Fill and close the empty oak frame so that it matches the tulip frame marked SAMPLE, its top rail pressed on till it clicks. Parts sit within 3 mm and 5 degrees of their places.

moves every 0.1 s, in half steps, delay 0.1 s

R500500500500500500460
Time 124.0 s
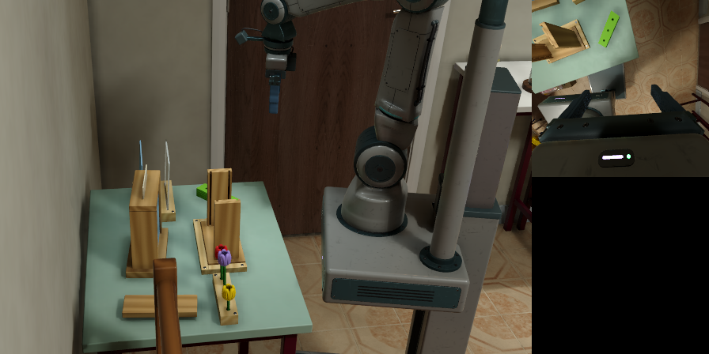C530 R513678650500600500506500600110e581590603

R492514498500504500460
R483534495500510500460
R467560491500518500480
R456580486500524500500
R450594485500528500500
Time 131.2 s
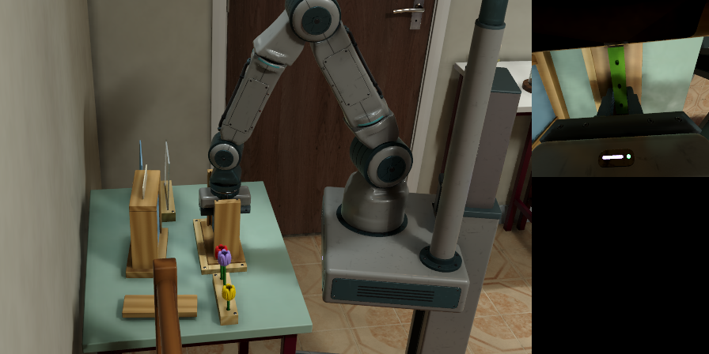C530 R486740590500600500598500518022e526602590

hold
R502500501
hold
hold
hold
R500500500500500500526
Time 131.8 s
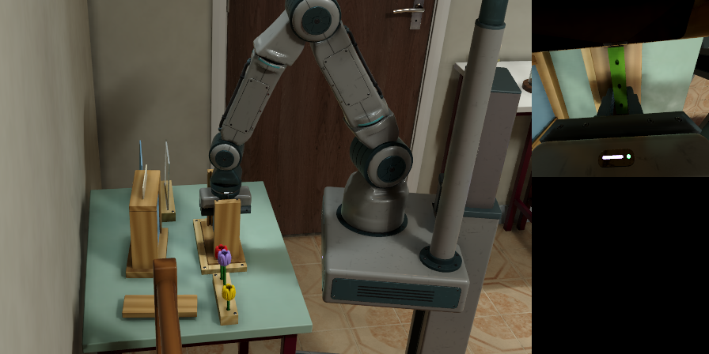C530 R487740590500600500598500518022e526602590

hold
hold
hold
R500496500
R500476500
R498452501500502500500
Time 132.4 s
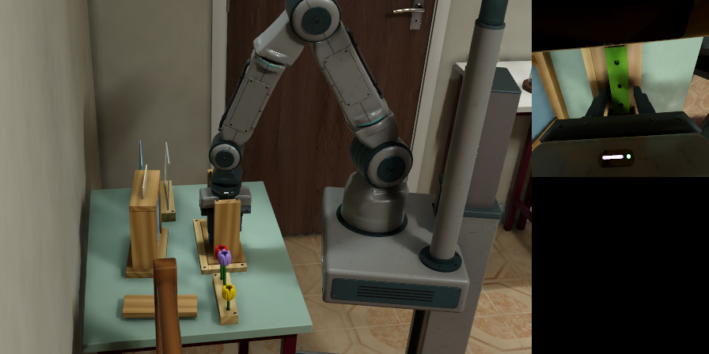C530 R487740590500600500598500518048e527602590

R493424504500504500500
R485408510500508500500
R470406521500516500500
R452412531500524500500
R438424539501530498500
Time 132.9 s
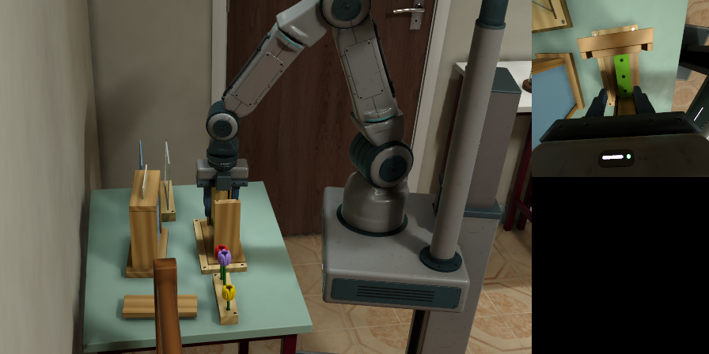C530 R483720592499600500599501512048e541595593

R430434544501534498500
R426440544500536500500
R424442546499536502500
R426442546499536502500
R426442546500536500500
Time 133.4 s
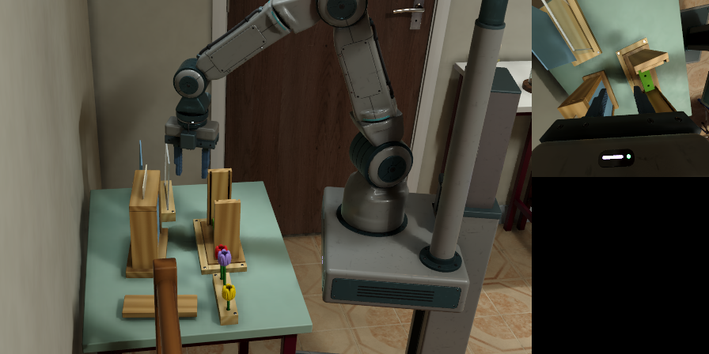C530 R465703602499600499598501482048e539596594

R420446545500534500500
R414458541499534502500
R407484529499528502500
R406512518500520500500
R415536502500510500500
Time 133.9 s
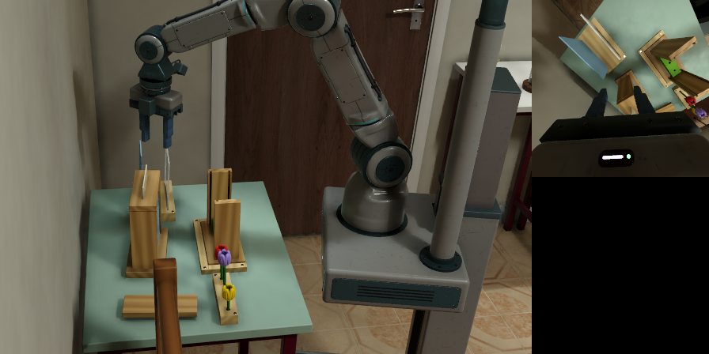C530 R443691613499600499588501453048e525602594

R431548494
R453540492
R469528494
R485514496
R496504499
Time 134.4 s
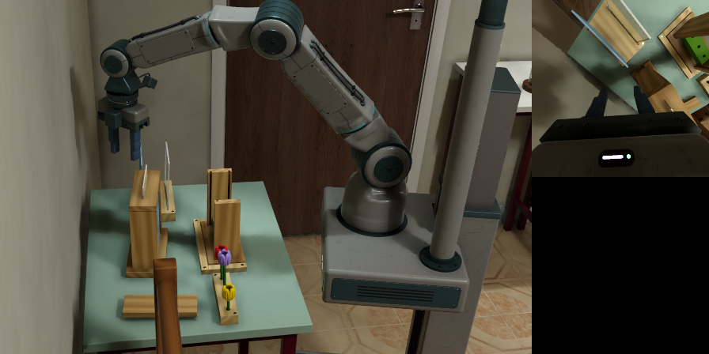C530 R427700612499600499586500449048e509614593

hold
hold
R520484503
R542464505
R570448500500498500500
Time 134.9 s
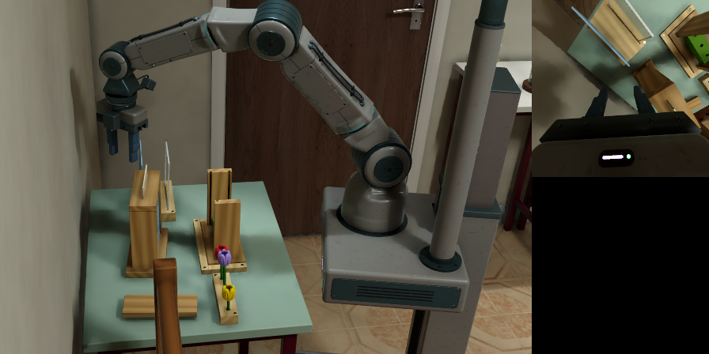C530 R428700612499600499586500449048e510613593

R586448488500494500500
R591464462500486500500
R589484439501480498500
R575506419501476498500
R565522410501474498500
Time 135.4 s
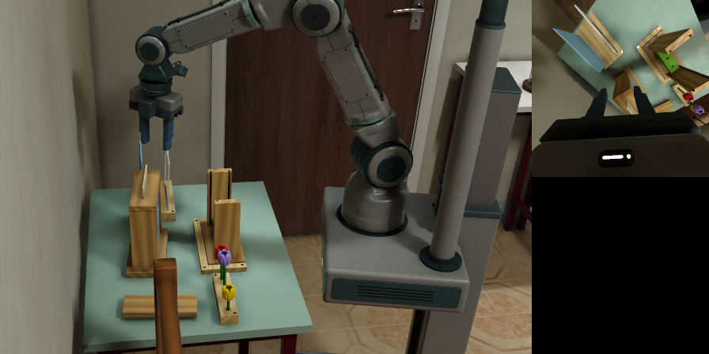C530 R449690606498600499590501457048e531599593

R560530406501474498500
R558530406501474498500
R558530406501474498500
R560530406500472500500
R558530406500472500500
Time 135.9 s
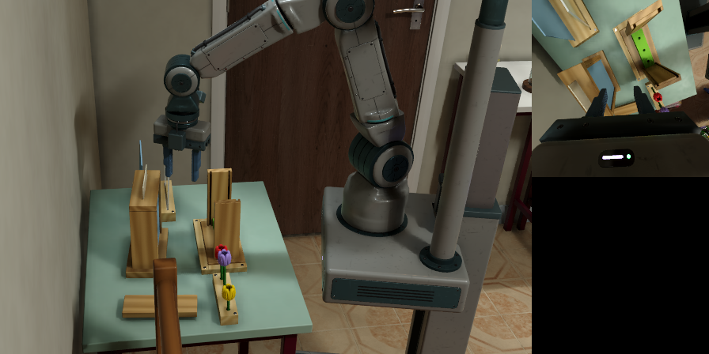C530 R465697582499600500598501480048e542595590

R558530406500474500500
R558530406501474498500
R560530408501474498500
R554528413498476499500
R550524422498478499500
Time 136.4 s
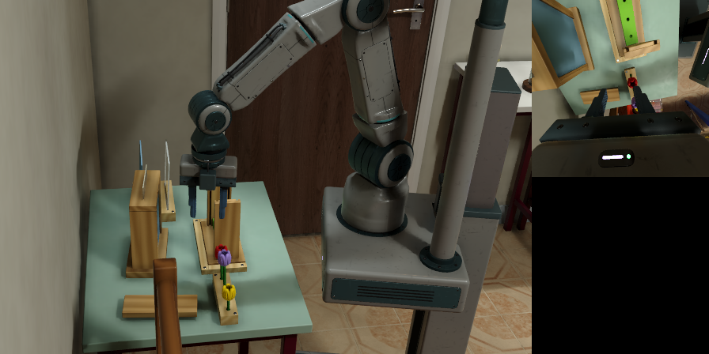C530 R481705558500600501600500504048e547594585

R536518441500482500500
R525512461500488500500
R511506480
hold
R500500500
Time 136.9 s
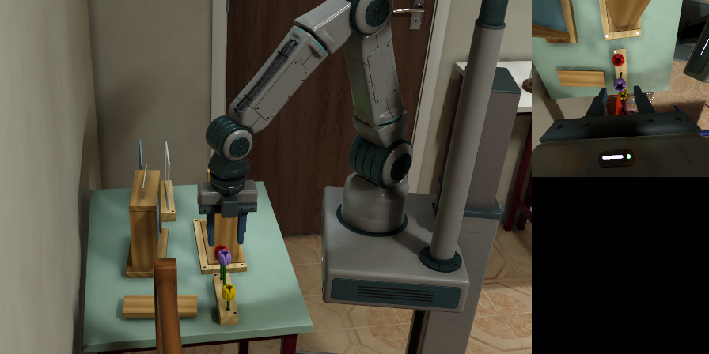C530 R490709544499600500598501518048e548595581

hold
R500502500
R502514501
R502530501501500498500
R502538501
R499538502
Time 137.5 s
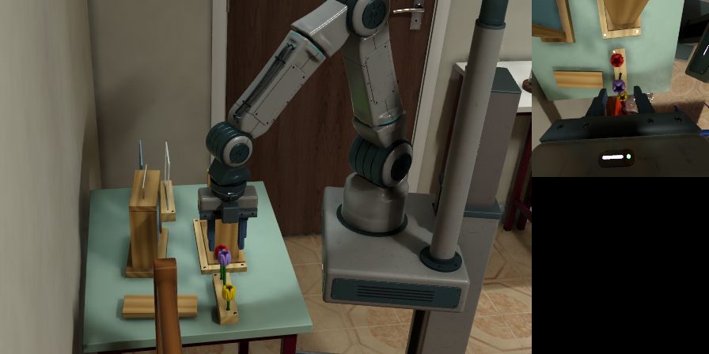C530 R490713544500600500598500517048e546596580

R499532502
R499526502
R500516500
hold
hold
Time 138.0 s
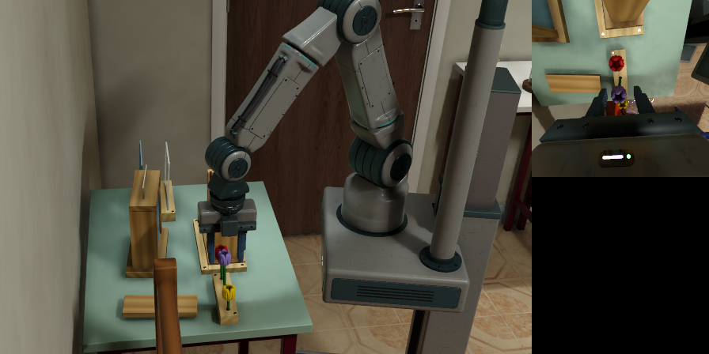C530 R490720544500600500598499518048e542598577

R500498500500500500461
hold
hold
hold
hold
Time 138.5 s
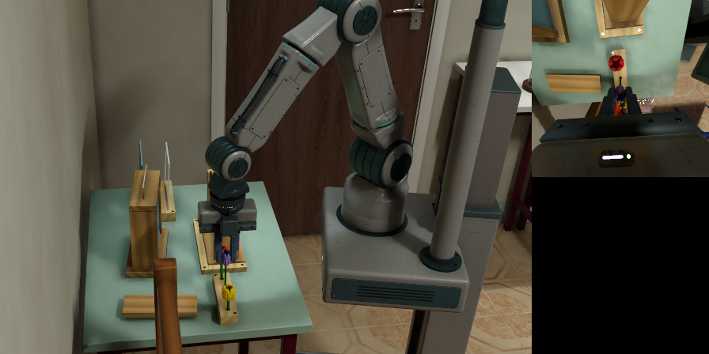C530 R490720544500600500598499518016e542598577

hold
hold
R500476500
R502448501
R510420503
R519404505
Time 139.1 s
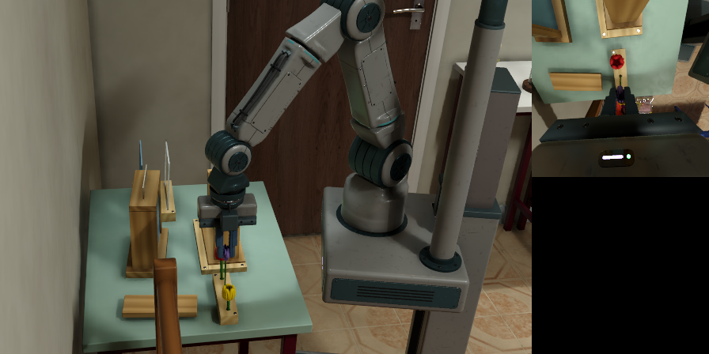C530 R490715544500600500598500517013e545596579

R528398510
R535400518
R537414541
R534432565
R526462588
